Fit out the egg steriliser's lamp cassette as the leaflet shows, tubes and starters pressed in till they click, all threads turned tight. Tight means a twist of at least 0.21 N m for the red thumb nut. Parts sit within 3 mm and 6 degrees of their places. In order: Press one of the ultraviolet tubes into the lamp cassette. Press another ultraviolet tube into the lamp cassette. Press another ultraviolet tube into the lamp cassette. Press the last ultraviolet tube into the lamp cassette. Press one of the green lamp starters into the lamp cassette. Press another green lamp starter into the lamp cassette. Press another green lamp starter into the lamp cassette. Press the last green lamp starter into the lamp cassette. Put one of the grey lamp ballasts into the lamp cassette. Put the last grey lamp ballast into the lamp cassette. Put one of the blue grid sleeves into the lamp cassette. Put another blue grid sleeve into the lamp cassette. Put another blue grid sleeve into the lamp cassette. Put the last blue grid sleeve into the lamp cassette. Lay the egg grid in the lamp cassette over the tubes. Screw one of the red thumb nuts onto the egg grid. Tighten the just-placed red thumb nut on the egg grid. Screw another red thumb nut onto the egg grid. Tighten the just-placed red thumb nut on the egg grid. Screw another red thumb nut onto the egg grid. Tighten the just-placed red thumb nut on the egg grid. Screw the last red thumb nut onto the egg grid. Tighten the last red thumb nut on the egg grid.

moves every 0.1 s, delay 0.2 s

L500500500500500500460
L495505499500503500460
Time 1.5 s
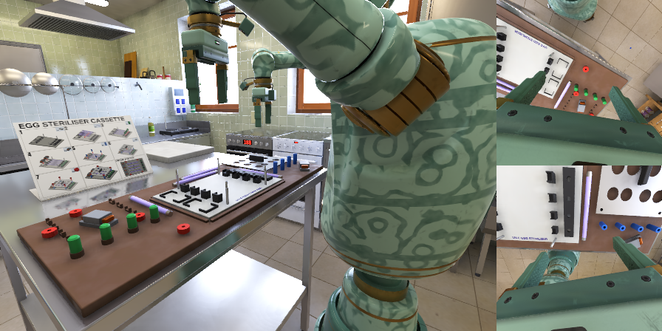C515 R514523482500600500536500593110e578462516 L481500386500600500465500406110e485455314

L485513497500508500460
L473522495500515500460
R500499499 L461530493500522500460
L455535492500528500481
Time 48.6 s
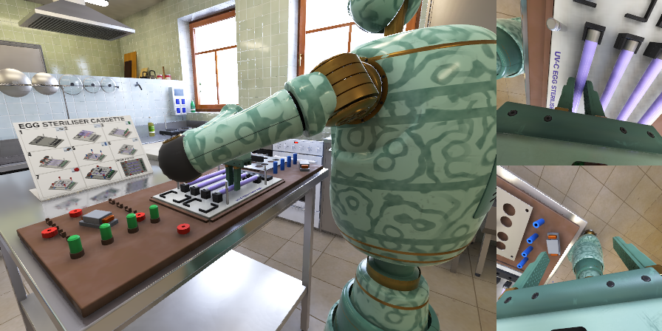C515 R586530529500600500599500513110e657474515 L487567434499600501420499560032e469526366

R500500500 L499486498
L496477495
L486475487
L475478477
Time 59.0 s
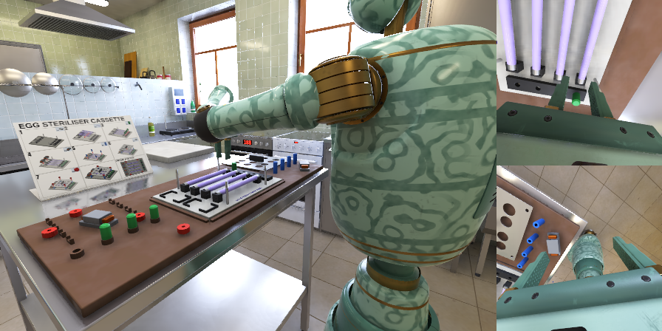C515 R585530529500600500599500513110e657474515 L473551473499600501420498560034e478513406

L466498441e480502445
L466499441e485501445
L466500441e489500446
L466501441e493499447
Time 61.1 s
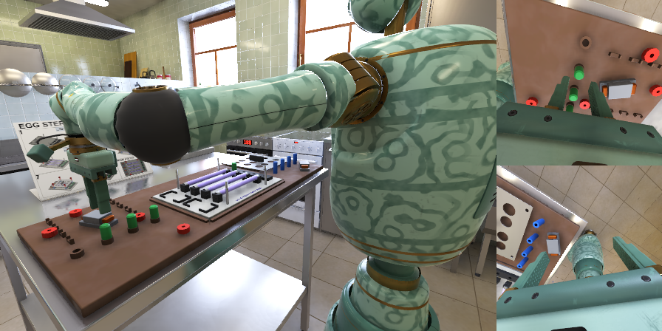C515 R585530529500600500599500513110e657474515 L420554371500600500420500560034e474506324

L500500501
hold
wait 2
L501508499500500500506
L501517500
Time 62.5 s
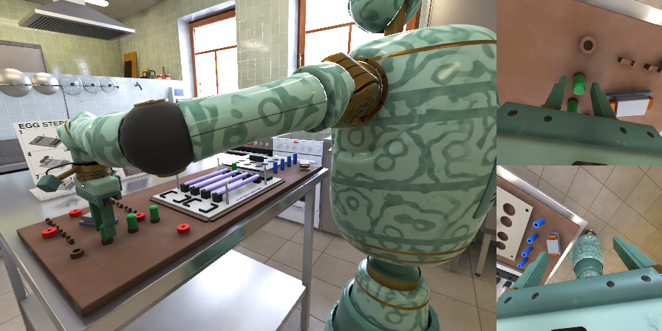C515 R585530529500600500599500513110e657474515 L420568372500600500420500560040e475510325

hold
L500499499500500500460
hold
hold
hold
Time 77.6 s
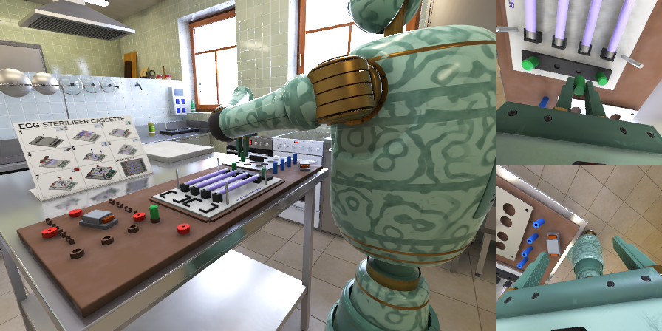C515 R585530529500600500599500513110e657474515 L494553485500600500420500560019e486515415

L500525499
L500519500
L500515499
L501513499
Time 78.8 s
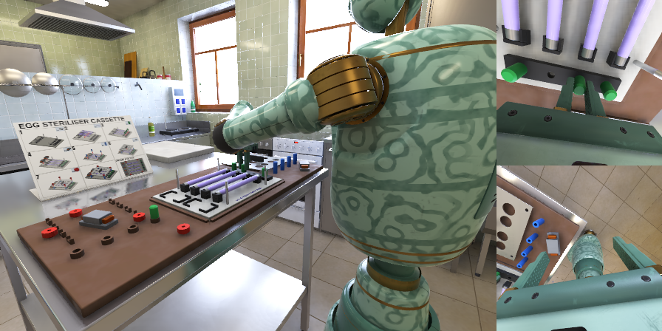C515 R586530529500600501599500513110e657474516 L494565485500600501420499560019e488523414

L500499499
L500498499
hold
hold
L500497499500500500515
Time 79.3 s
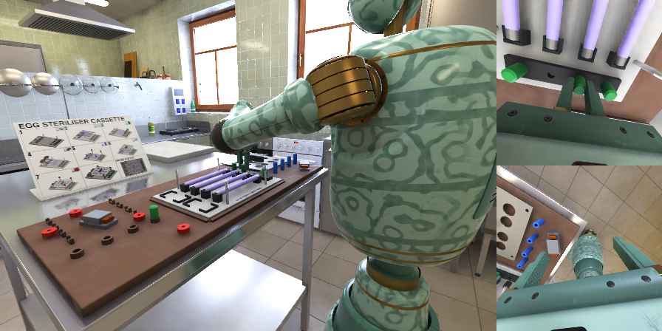C515 R585530529500600500599500513110e657474515 L494565485500600500420500560019e488523414

hold
L500496499
L500495500
L500486499
L498476496
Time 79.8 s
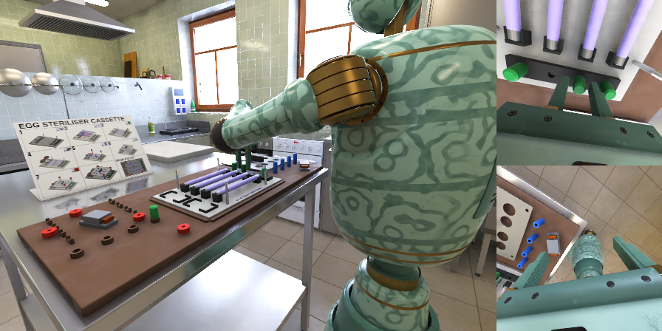C515 R585530529500600501599500513110e657474515 L494564485500600501420499560034e487522414

L491473486e487487491
L484477475e480490481
L474483462e471493467
L467488453e467495457
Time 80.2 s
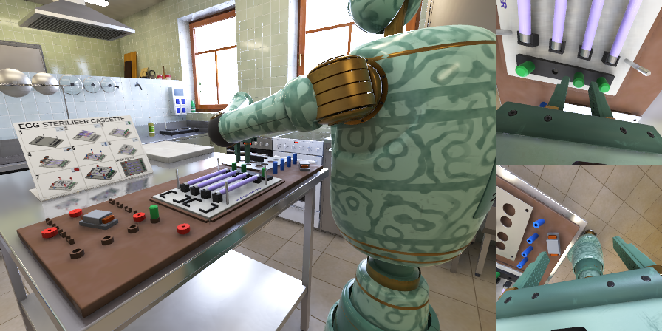C515 R586530529500600500599500513110e657474515 L492556483500600501420499560034e485518412

L464493447e469497450
L464495446e474499447
L463497445e479500446
L463500445e483500446
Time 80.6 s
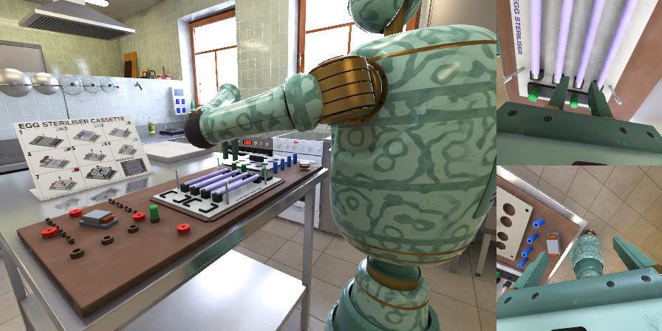C515 R585530529500600500599500513110e657474515 L481551465499600501420499560034e473516395

L463501446e488500446
L463502446e492500446
L463502445e496500447
L463504445
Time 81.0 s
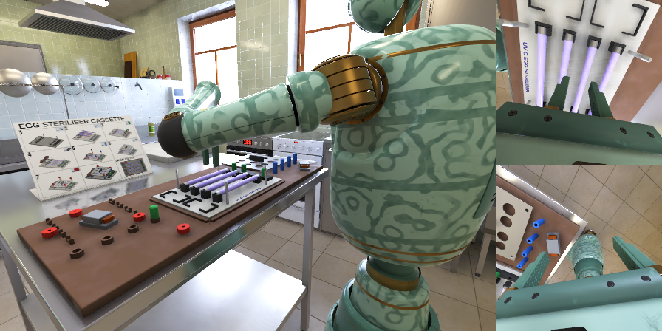C515 R585530529500600500599500513110e657474515 L467550442500600501420499560034e466516372

L464504446
L464505446
L465505448
L467505452
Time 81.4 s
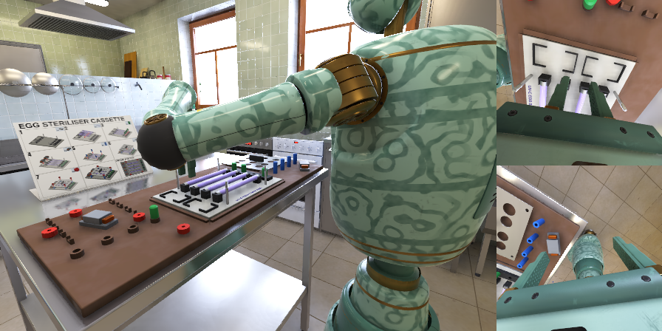C515 R585530529500600500599500513110e657474515 L453552419500600501420499560034e467516350

L473504461
L481504472
L491502485
L497500495
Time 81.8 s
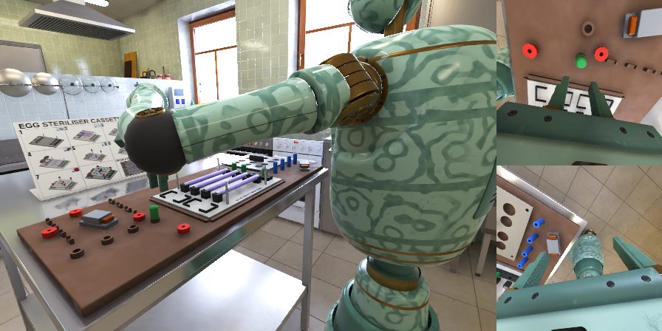C515 R585530529500600500599500513110e657474515 L440554399500600501420499560034e471512334

hold
hold
hold
hold
L501500501
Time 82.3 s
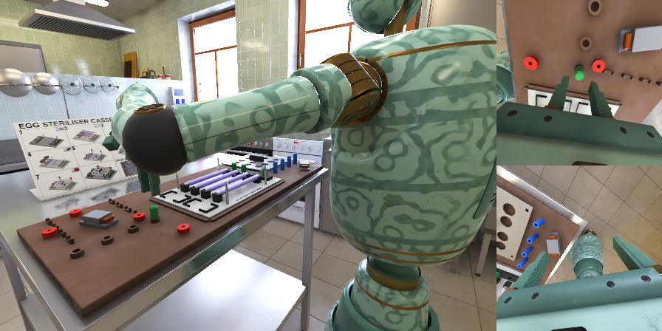C515 R585530529500600500599500513110e657474515 L438554395500600500420499560034e471512332

hold
L501500500
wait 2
L500508500500500500506
L500516500
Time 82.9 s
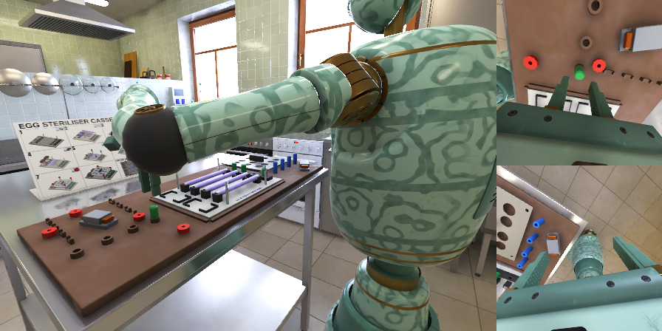C515 R585530529500600501599500513110e657474515 L438554395500600500420499560034e471512332

L501524500
L501527500e504513499
L500524500
L500517500
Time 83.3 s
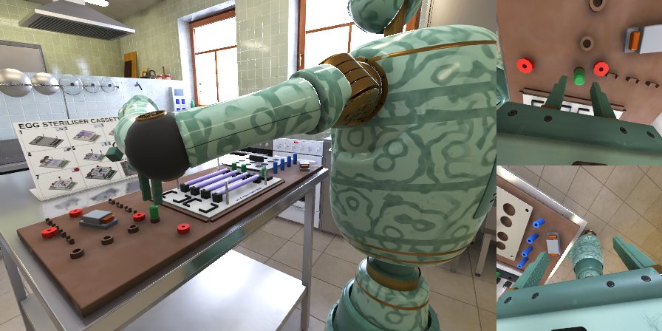C515 R585530529500600500599500513110e657474515 L438563395500600500420500560040e472515332

L500509500
hold
hold
hold
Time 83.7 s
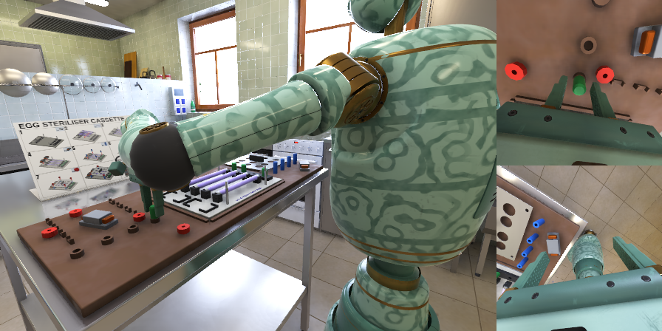C515 R585530529500600500599500513110e657474515 L438568395500600500420500560040e473518332

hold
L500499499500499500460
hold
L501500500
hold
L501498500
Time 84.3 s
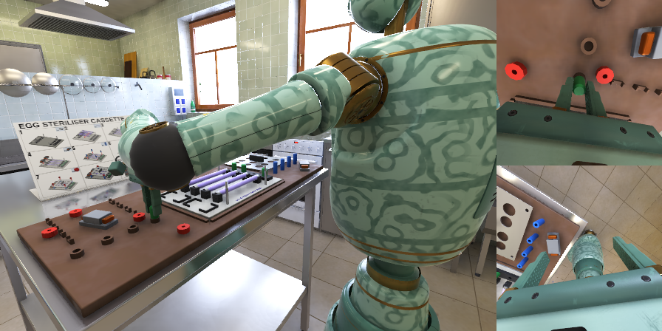C515 R585530529500600500599500513110e657474515 L438568395500600500419500559020e473517332

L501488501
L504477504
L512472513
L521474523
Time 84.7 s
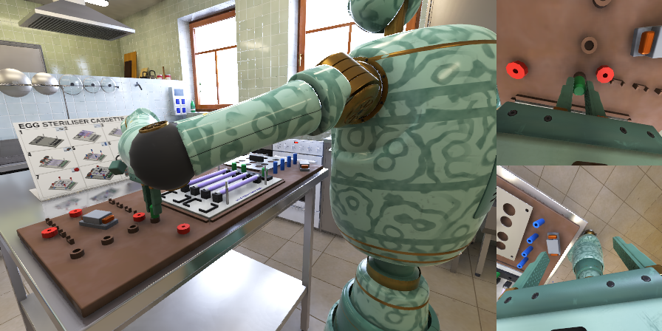C515 R585530529500600500599500513110e657474515 L438566395500600500419500559019e473517332

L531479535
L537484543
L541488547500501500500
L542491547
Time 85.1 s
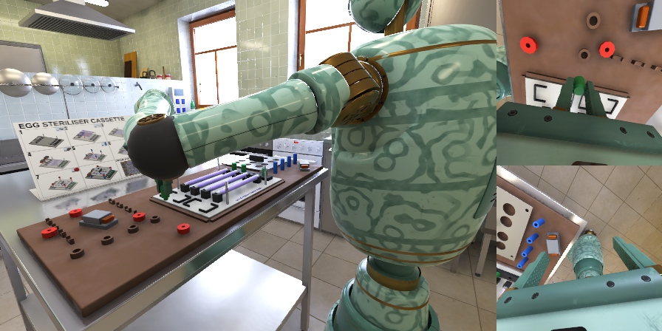C515 R585530529500600501599500513110e657473515 L446556405499600500419499559021e470515338

L543494547
L542495547e498503549
L543497548e502503552
L542498548e505501553
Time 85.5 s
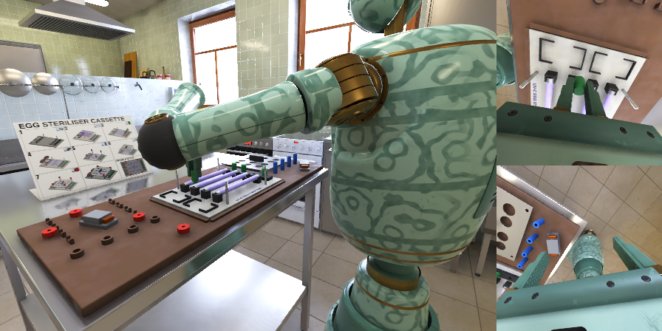C515 R585530529500600501599500513110e657473515 L462552425499600500420499560019e466516355

L542499547e509500553
L542500547e513500553
L542500547e518500553
L542501548e522500552
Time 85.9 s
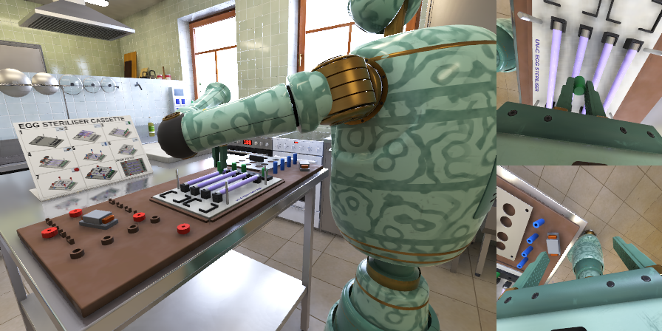C515 R585530529500600501599500513110e657474516 L478552446499600500420500560019e467516378

L541502546e526501550
L539502543e528501545
L531502534e525501535
L522502524e519501524
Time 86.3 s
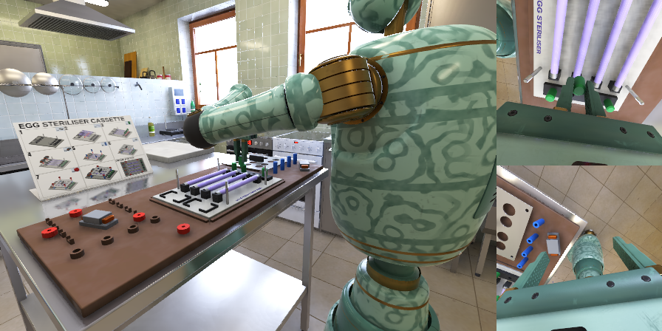C515 R585530529500600501599500513110e657474515 L495552466499600499420500560019e475516400

L510501512e510502511
hold
hold
L500500499
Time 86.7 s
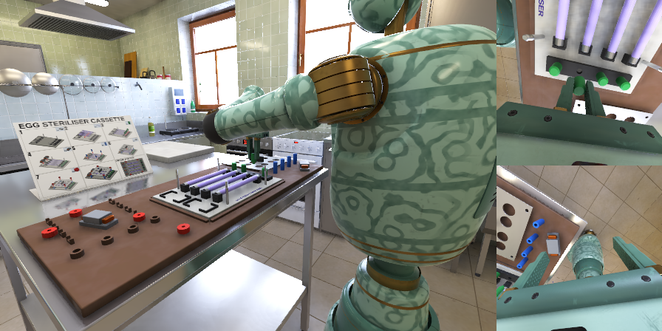C515 R586530529500600500599500513110e657473515 L504553478499600500420499560019e483516411

L501502500
L500512500
L500522499
L500524499
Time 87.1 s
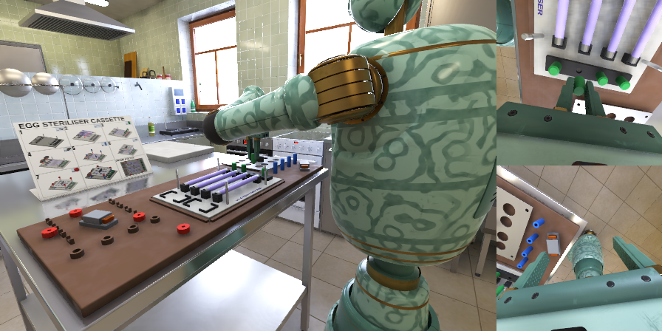C515 R585530529500600500599500513110e657473515 L504553478499600500420499560019e483516411

L500519499
L500515499
L500513499
L500512500
